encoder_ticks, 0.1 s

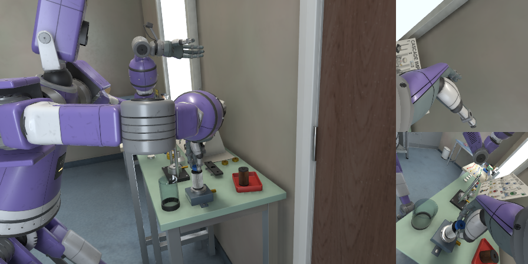R joints 116 24 -98 93 117 -57 -52, 441 56 119, 0 -1 -100, -36 93 -1, 19, tips 14 30 124, 24 64 124, 6 64 124, -10 42 56. L joints 67 48 23 132 35 -97 123, 483 400 498, 94 -33 3, -32 -90 28, 96, tips 15 12 123, 21 -106 124, 4 -106 125, -13 -107 122. Torso joints 420. Base. Camera 442 -757 473, 1 96 -28, 100 -4 -8
3370,2316,937,3104,3382,1405,1455,19,14,30,124,24,64,124,6,64,124,-10,42,56,2816,2597,2305,3547,2445,940,3450,96,15,12,123,21,-106,124,4,-106,125,-13,-107,122,420,0,0,2048

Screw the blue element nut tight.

3450,2354,828,3222,3260,1598,1787,4,18,55,114,22,52,120,6,53,120,-10,42,56,2810,2596,2307,3548,2443,941,3449,96,15,12,123,21,-106,124,4,-106,125,-13,-107,122,422,0,0,2048
